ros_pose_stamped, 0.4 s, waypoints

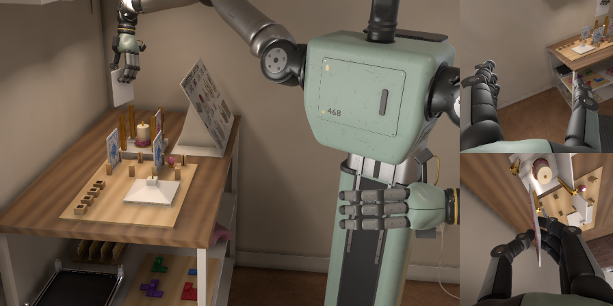R 108 -859 1096, 30 13 -95, -17 98 8, 0, tips 0 -10 145, 23 7 146, 0 7 147, -23 7 146. L 442 143 1118, 34 -92 -17, -90 -27 -35, 126, tips 0 76 145, 23 -74 147, 0 -74 147, -23 -74 147. Base. Camera 1161 422 1536, -73 -56 -40, -62 79 2
right_pose: {position: {x: 0.1076, y: -0.8591, z: 1.0961}, orientation: {x: -0.080, y: 0.983, z: 0.054, w: 0.155}}
right_gripper: {position: 0.0000}
right_thumb: {thumb_x: 0.0000, thumb_y: -0.0102, thumb_z: 0.1446}
right_index: {index_x: 0.0230, index_y: 0.0071, index_z: 0.1463}
right_middle: {middle_x: 0.0000, middle_y: 0.0071, middle_z: 0.1466}
right_ring: {ring_x: -0.0230, ring_y: 0.0074, ring_z: 0.1462}
left_pose: {position: {x: 0.4415, y: 0.1425, z: 1.1183}, orientation: {x: 0.539, y: -0.544, z: 0.585, w: 0.267}}
left_gripper: {position: 0.1261}
left_thumb: {thumb_x: 0.0000, thumb_y: 0.0758, thumb_z: 0.1449}
left_index: {index_x: 0.0230, index_y: -0.0741, index_z: 0.1465}
left_middle: {middle_x: 0.0000, middle_y: -0.0741, middle_z: 0.1465}
left_ring: {ring_x: -0.0230, ring_y: -0.0741, ring_z: 0.1465}
base: {forward: 0.0000, left: 0.0000, turn_left: 0.000}

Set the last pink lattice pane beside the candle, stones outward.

right_pose: {position: {x: 0.0908, y: -0.8693, z: 1.0895}, orientation: {x: -0.265, y: 0.947, z: 0.089, w: 0.162}}
right_gripper: {position: 0.0004}
right_thumb: {thumb_x: 0.0000, thumb_y: 0.0028, thumb_z: 0.1385}
right_index: {index_x: 0.0230, index_y: 0.0020, index_z: 0.1442}
right_middle: {middle_x: 0.0000, middle_y: 0.0003, middle_z: 0.1438}
right_ring: {ring_x: -0.0230, ring_y: 0.0008, ring_z: 0.1433}
left_pose: {position: {x: 0.4416, y: 0.1423, z: 1.1182}, orientation: {x: 0.538, y: -0.544, z: 0.586, w: 0.267}}
base: {forward: 0.0001, left: 0.0000, turn_left: 0.000}
